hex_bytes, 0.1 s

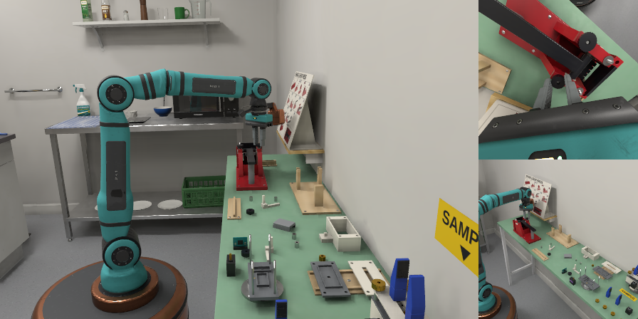R 74 345 1519, 0 100 0, -73 0 69, 25. Camera 490, -1 26 96, 100 3 0

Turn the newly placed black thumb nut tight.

8008008007FF7FFA9BFFF
